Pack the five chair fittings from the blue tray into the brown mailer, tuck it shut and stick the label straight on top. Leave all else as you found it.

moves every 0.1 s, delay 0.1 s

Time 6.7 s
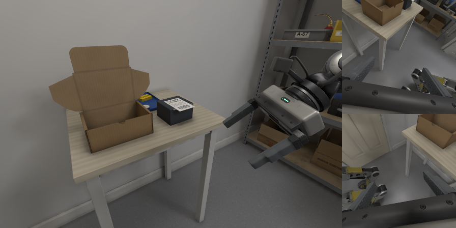C527 R534551320426567498489490599110e621527267 L422550276546563562583492445110e381567194 E474527

hold
R500498500 L500498500
R500493500e500492500 L500492500e500493500
R500485500e500484500 L500485500e501485500
R500479500e500478500 L500479500e500479500
R500475500e500479501 L500475500e498475501
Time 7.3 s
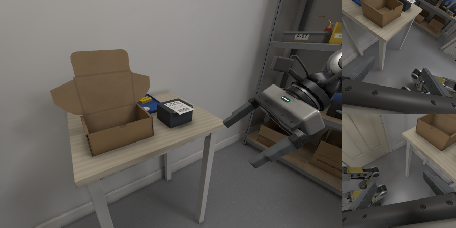C527 R534551320426567498489490599110e621528267 L422550276546563562583492445110e381568194 E474527

R500475500e500480501 L500475500e498475501
R500476500e500480501 L500477500e499477501
R500479500e500480500 L500479500e500479500
R500481500e500479500 L500480500e500480500
R500482500e500479500 L500481500e501481500
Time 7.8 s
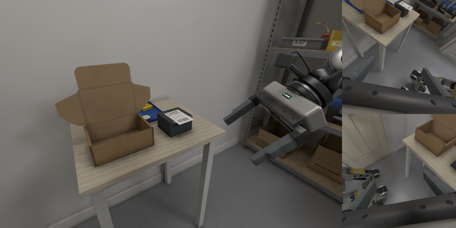C527 R534549320426567498489490599110e621528267 L422548276547563562583492445110e380566195 E474527

R500480500e500479500 L500480500e500480500
R500480500e500480500 L500481500e500480500
R500481500e500481500 L500482500e500481500
R500483500e500481499 L500483500e501483499
R500488500e500482498 L500488500e503487498
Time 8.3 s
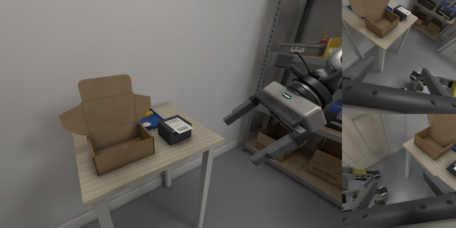C527 R534549320426567498489490599110e621528267 L422548276547563562583492445110e380566194 E474527

hold
hold
hold
hold
hold
B500500499
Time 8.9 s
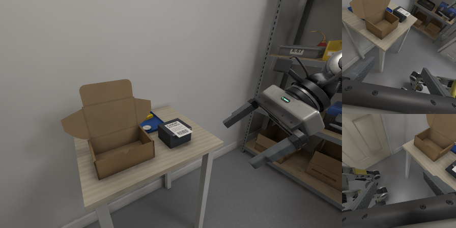C527 R534551320426567498489490599110e621527267 L422550276546563562583493445110e381566194 E474527

B500500492
B500500480
R501500500 B500500467
L501499501 B500500455
B500500445
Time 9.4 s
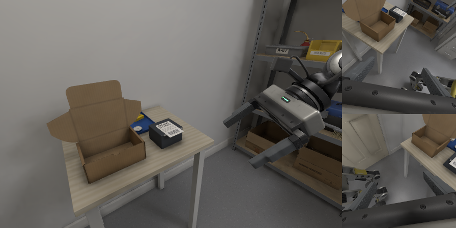C527 R534551320426567498489490599110e620527269 L422550276547563562583492445110e382566192 E474527

B500500436
R501500500 L500500500 B500500430
B500500426
B500500424
B500500425
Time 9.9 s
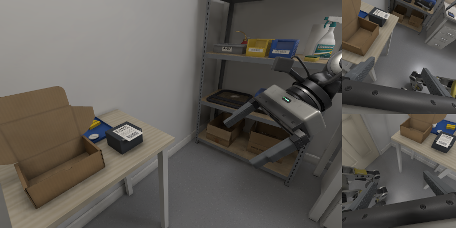C527 R535551320426567498489490599110e620527270 L422550276547563562583492445110e382566191 E474527

B500500429
L500500500 B500500435
B500500442
B500500452
R499500500 B500500463
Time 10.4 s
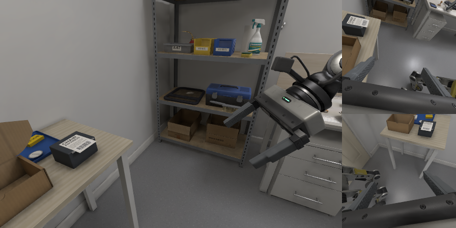C527 R535551320426567498489490599110e620527269 L422550277547563562583492445110e381566192 E474527

B500500476
B500500489
R499500500 L499500499 B505500498
B515500501
B528500500
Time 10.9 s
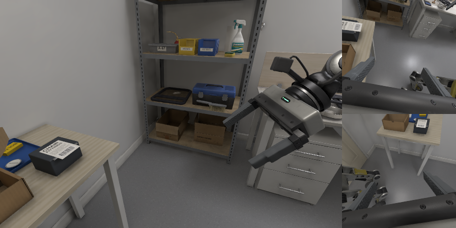C527 R534551320426567498489490599110e621527267 L422550276546563562583493445110e381566194 E474527

B540500500
B549500500
B556500500
B561500499
B564500499
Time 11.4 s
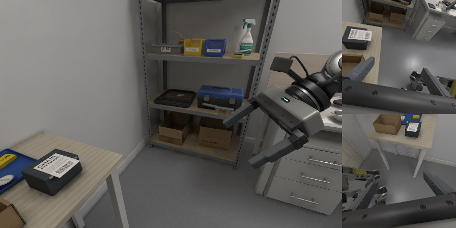C527 R534551320426567498489490599110e623527264 L422550276546563562583493445110e382566191 E474527

B564500500
B560500500
B554500500
B546500500
B536500500
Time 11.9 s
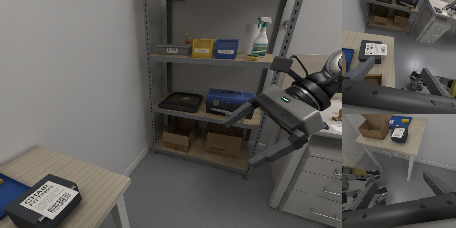C527 R534551320426567498489490599110e622527265 L422550276547563562583492445110e382566192 E474527

B525500500
B513500500
B503500503
B499500511
B500500523
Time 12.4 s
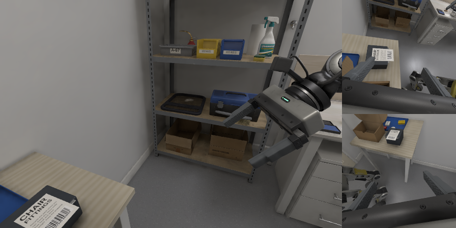C527 R534551320426567498489490599110e621527267 L422550276547563562583492445110e381566195 E474527

B503500536
R499500501 L499500500 B504500546
R499500500 B504500555
R499500500 L500500499 B504500563
B504500570
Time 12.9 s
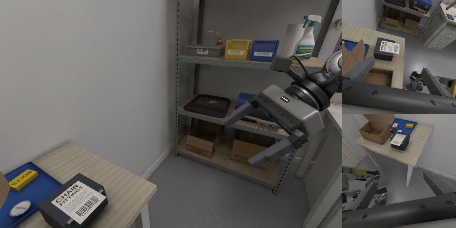C527 R534551320426567498489490599110e622527264 L422550276546563562583493445110e380566197 E474527

B505500574
B505500577
B505501577
B504501576
B504500573
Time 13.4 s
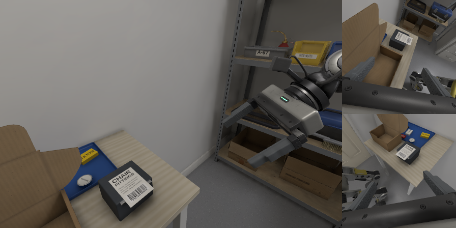C527 R534551320426567498489490599110e623527264 L422550276546563562583492445110e381566197 E474527

B504500569
L500500500 B504500562
B503500554
B503500545
L501500500 B502500534
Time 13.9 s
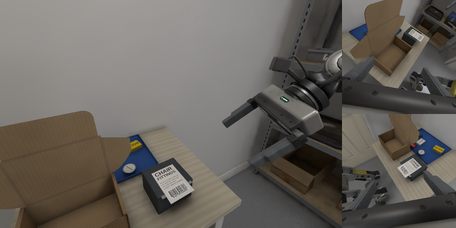C527 R534551320426567498489490599110e622527265 L422550276547563562583492445110e381566196 E474527

B501500523
R501500499 L501500501 B501500511
hold
R501500500
hold
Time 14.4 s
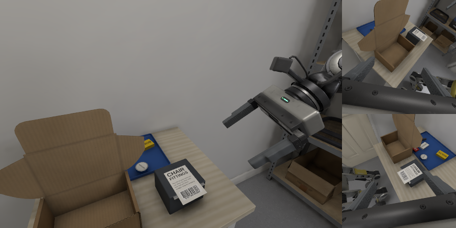C527 R534551320426567498489490599110e621527267 L422550276547563562583492445110e381566194 E474527

hold
hold
E504503
E524516
E554537
E582556
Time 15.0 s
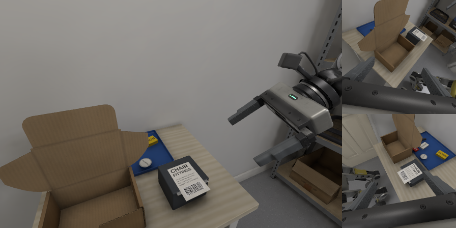C529 R539550318426567502494490599110e623526261 L425549280550563559580492441110e379566200 E477529

E595565
E586558
E558539
hold
hold
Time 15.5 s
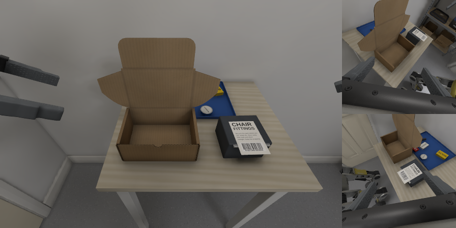C545 R572544297433567532535490593110e626520210 L452543309570563534549492413110e378560254 E501545

hold
hold
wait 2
R499507512500505500460 L493507507503499502460
R497514525499510501460 L484515514506498503460
R495519535498515501460 L477522521509497505462
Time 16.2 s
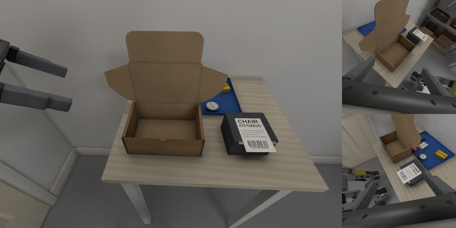C546 R573545298435567536540490591102e625520209 L453544311569563534548495412102e379560257 E502546

R496522540499518501460 L474525525511497506500
R496524542499519501468 L474524525510497506500
R496525543499519501500 L476522522509497506500
R496525544499519501500 L481517517507497505500
R496524543499519501500 L487512511505498503500
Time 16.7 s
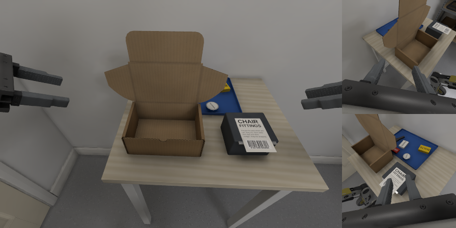C546 R571557319447567552566494575030e629524224 L440556323561562549552515416064e383571249 E502546

R496524543499519500500 L493506506503499502500
R497524543499520500500
R497525543498520501500
R498525542498520501500e488526541
R498525542499520500500e484524541
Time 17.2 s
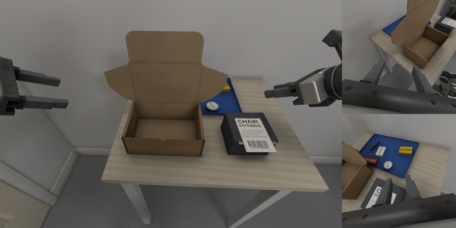C546 R569571342467568565588497548030e627539246 L436559326558562553553521418064e384573247 E502546

R497524542499519500500
R497525542499519501500
R498525541499519501500
R498524539499519500500
R498521536499518500500
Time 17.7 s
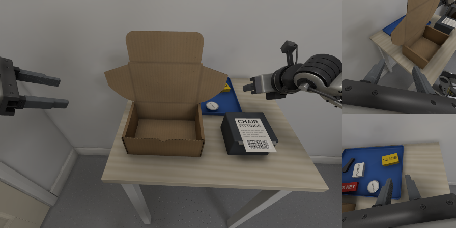C546 R567584364489569571599500515030e616552267 L436559326558562553553521418064e384573247 E502546

R498517528499514500500
R499512519499509500500
R501506510500505500500
R501501503500502500500
hold
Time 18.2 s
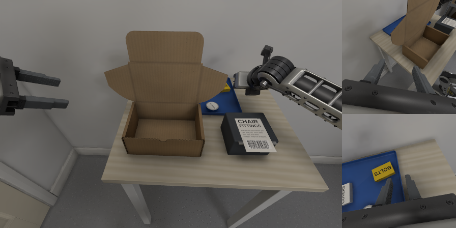C546 R566592377504571571600500494030e605558279 L436559326558562553553521418064e384573247 E502546

hold
R501510504
R503520508500499500500
R503524509
R502520507500499500500
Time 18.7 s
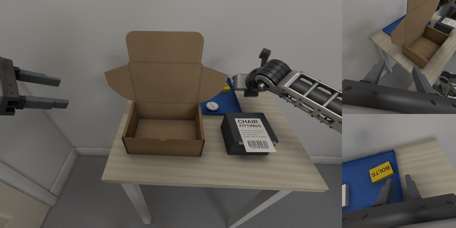C546 R567597379504571570600500494030e604559279 L436559326558562553553521418064e384573247 E502546

R500517503
R501514501
R500508500
hold
hold
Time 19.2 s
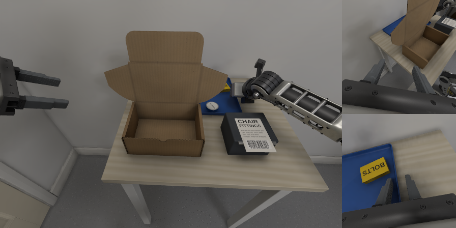C546 R568605381504571570600500495030e601562280 L436559326558562553553521418064e384573247 E502546

hold
R500500500500500500496
hold
R500500500500500500496
hold
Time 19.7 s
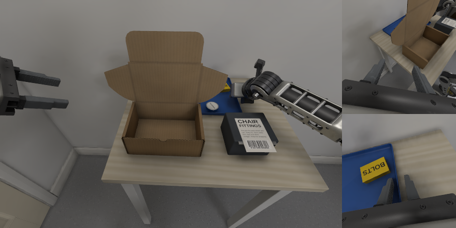C546 R567605381504571571600500495022e601562280 L436559326558562553553521418064e384573247 E502546

R500500500500500500496
hold
R500500500500500500496
hold
R500500500500500500496
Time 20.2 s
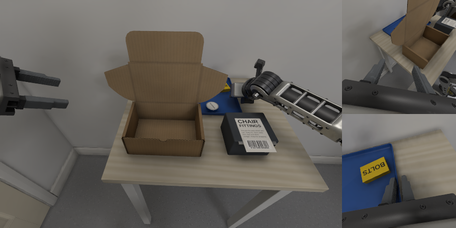C546 R567605381504571571600500495014e601562280 L436559326558562553553521418064e384573247 E502546

hold
R501500500500500500497
hold
R502500500500500500497
R511500500e506495497
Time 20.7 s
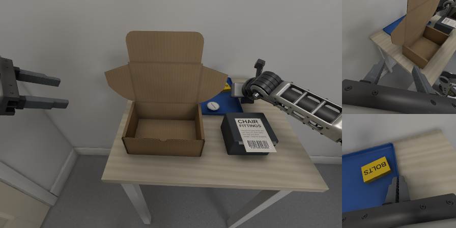C546 R567605381503571571600500495003e601562280 L436559326558562553553521418064e384573247 E502546

R522500499e511493494
R532500499500500499506
R536500498
R540500498
R541500498
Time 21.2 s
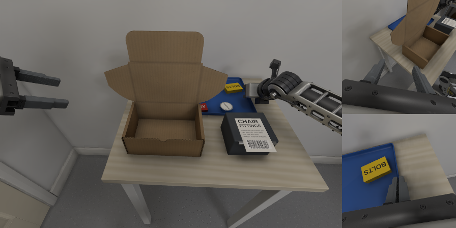C546 R582605380503571571600500496003e607559276 L436559326558562553553520418064e384573247 E502546

R541500499
R540500499
R540500498
R540500498
R540500498
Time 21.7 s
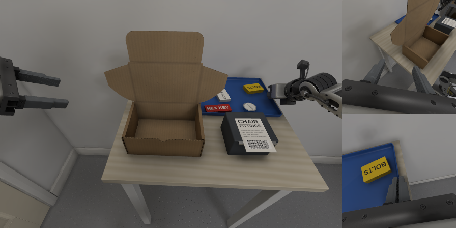C546 R604605379503571571600500495003e613556270 L436559326558562553553521418064e384573247 E502546

R539500497
R534500494
R528500491
R520500490
R513500490
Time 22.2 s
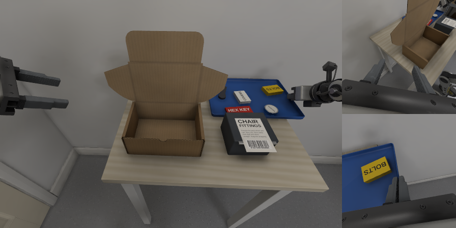C546 R622605376504571571600500495003e616554266 L436559326558562553553520418064e384573247 E502546

R506500494
hold
hold
R500500500500500500540
R500500500500500500540
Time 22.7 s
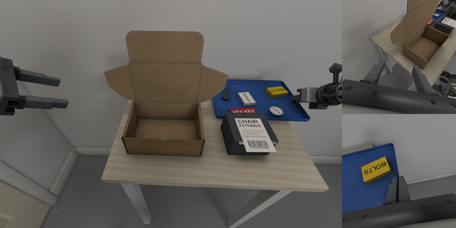C546 R624605374504571571600500495005e618553264 L436559326558562553553521418064e384573247 E502546

R500500500500500500540
R500500500500500500528
hold
hold
R499498499
R497487499
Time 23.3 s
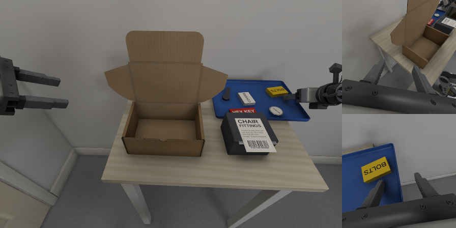C546 R624605374504571571600500495071e618553264 L436559326558562553553521418064e384573247 E502546

R493475500500499500500
R479471499501498500500
R463476497501497500500e505490496
R453487497501496500500
R449497497501495501500
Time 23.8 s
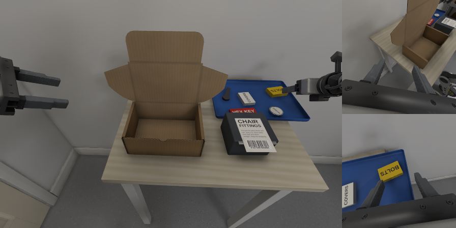C546 R615594373502570571600500498071e620549262 L436559326558562553553521418064e384573247 E502546

R447502496502495501500
R447502496502495500500
R450502496502495500500
R455502497501496500500
R465502497501496501500
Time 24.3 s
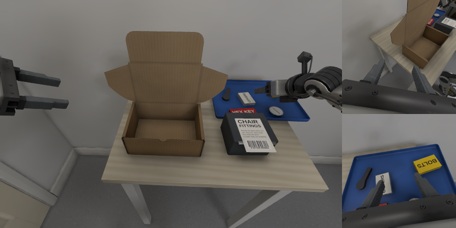C546 R587594371496568574600500506071e618552264 L436560326558562553553520418064e384573247 E502546

R475500498
R488500499
R496500500
hold
hold
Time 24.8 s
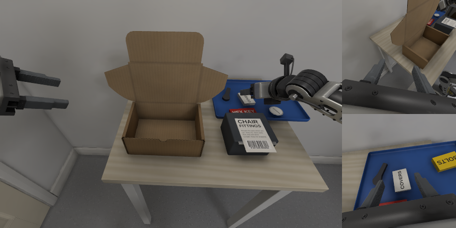C546 R576594370492567574600500510071e615555267 L436559326558562553553521418064e384573247 E502546

R500508507500499499500
R500516514
R499520514500499500500e492504510
R500519509500499500500e494504507
R500516505
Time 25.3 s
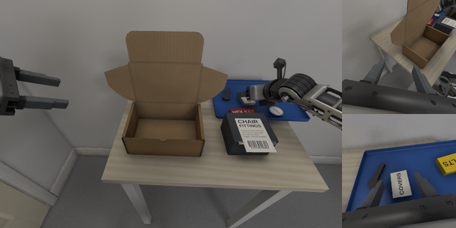C546 R576600375492567574599500511071e613557270 L436559326558562553553520418064e384573247 E502546

R500514501
R501508500
hold
hold
hold
R499500499500500500497
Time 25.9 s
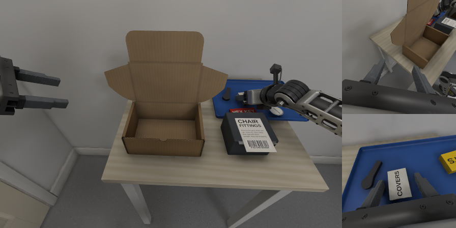C546 R576605376492567574599500512071e611559271 L436559326558562553553521418064e384573247 E502546

hold
R500500500500500500497
hold
R500500500500500500497
hold
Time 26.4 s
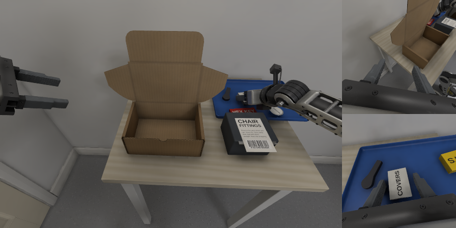C546 R576605376492567574599500512062e611559270 L436559326558562553553521418064e384573247 E502546

R500500500500500500497
hold
R500500500500500500497
hold
R500500500500500500497
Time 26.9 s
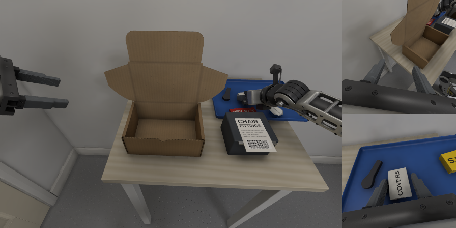C546 R576605376492567574599500512056e611559270 L436559326558562553553521418064e384573247 E502546

hold
R500500500500500500497
hold
R500500500500500500497
hold
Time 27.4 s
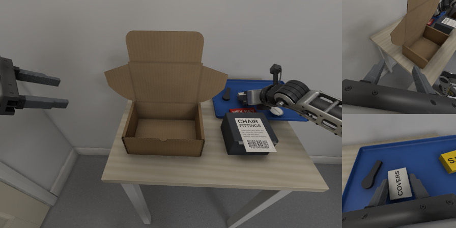C546 R576605376492567574599500512047e611559270 L436559326558562553553521418064e384573247 E502546

R500500500500500500497
hold
R500500500500500500497
hold
R500492499500500500497
R500479497
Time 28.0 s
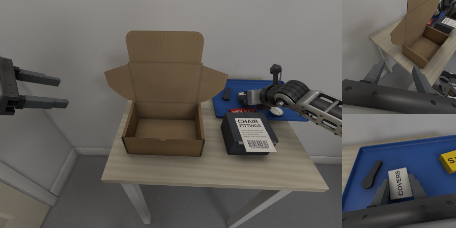C546 R576605375492567574599500512044e611559270 L436559326558562553553521418064e384573247 E502546

R498467490499500500500
R494462480497501500500
R487467470495501500500
R480476462494502500500
R475484457492502500500
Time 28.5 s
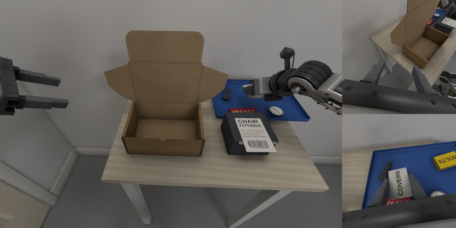C546 R572588365493570571599500510044e616553267 L436559326558562553553521418064e384573247 E502546

R473486456492502500500e504491498
R471488457493502500500
R468489459493503499500
R464491462493503499500
R460492467494503500500
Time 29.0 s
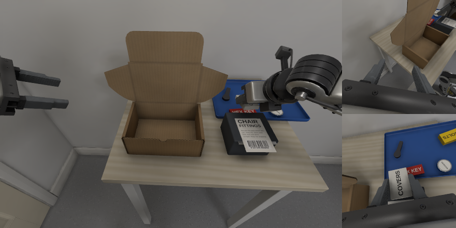C546 R556581342496579561600500505044e617550267 L436559326558562553553521418064e384573247 E502546

R455494472495503500500
R452495479496503500500
R449497486496502500500
R448498491496502500500e454497539
R447499495496502500500e455482538
